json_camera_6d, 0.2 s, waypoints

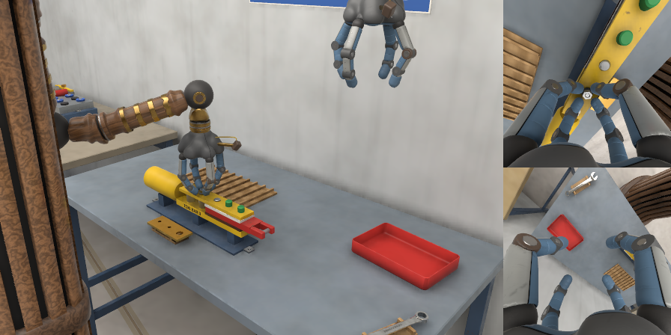R 254 -201 1032, 0 92 38, -71 -27 65, 102, tips 0 -61 179, 61 0 179, 0 61 179, -61 0 179. L -146 59 1426, 0 92 38, 49 33 -81, 27, tips 0 23 179, 23 0 178, 0 -23 179, -24 0 179. Base. Camera 735, 0 -92 -38
{"right": {"position": [0.254, -0.201, 1.032], "rotation": [-0.706, 0.272, -0.654, -0.708, -0.269, 0.653], "gripper": 0.102, "thumb": [0.000, -0.061, 0.179], "index": [0.061, 0.000, 0.179], "middle": [0.000, 0.061, 0.179], "ring": [-0.061, 0.000, 0.179]}, "left": {"position": [-0.146, 0.059, 1.426], "rotation": [0.874, -0.186, 0.449, 0.485, 0.335, -0.808], "gripper": 0.027, "thumb": [0.000, 0.023, 0.179], "index": [0.023, 0.000, 0.178], "middle": [0.000, -0.023, 0.179], "ring": [-0.024, 0.000, 0.179]}, "base": [0.000, 0.000, 0.000]}

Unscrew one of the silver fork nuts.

{"right": {"position": [0.254, -0.201, 1.032], "rotation": [-0.706, 0.273, -0.653, -0.708, -0.268, 0.653], "gripper": 0.102, "thumb": [0.000, -0.061, 0.179], "index": [0.061, 0.000, 0.179], "middle": [0.000, 0.061, 0.179], "ring": [-0.061, 0.000, 0.179]}, "left": {"position": [-0.146, 0.059, 1.427], "rotation": [0.999, -0.023, 0.039, 0.045, 0.379, -0.924], "gripper": 0.027, "thumb": [0.000, 0.023, 0.179], "index": [0.023, 0.000, 0.178], "middle": [0.000, -0.024, 0.179], "ring": [-0.024, 0.000, 0.179]}, "base": [0.000, 0.000, 0.000]}
